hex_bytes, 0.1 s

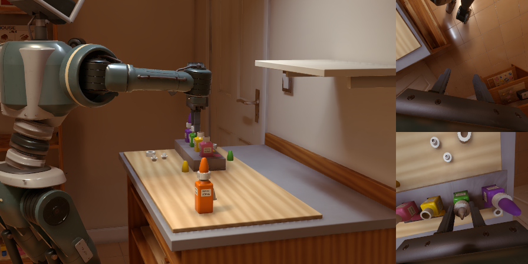R -8 338 1940, 0 100 1, -25 -1 97, 33. L -467 253 2095, 1 100 1, -92 0 40, 52. Base. Camera 1320, 0 18 98, 100 0 0

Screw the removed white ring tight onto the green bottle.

7FF8008007FF81AA7EC5B80080080080080080086E800800800
